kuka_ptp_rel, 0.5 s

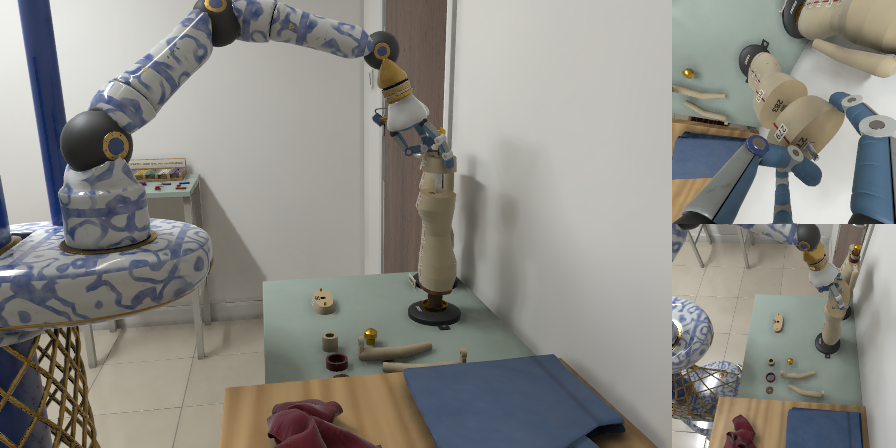R joints -47 48 -55 77 43 52 -10, 678 154 352, 39 1 -92, 92 0 39, 90, tips 0 27 99, 58 30 148, -59 31 147. Torso joints 590. Base. Camera 331 -967 533, 13 96 -26, 99 -14 -2

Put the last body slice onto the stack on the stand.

PTP_REL {A1 0.34, A2 2.90, A3 1.74, A4 3.16, A5 4.10, A6 -4.64, A7 -3.13}
GRIP(75.2)
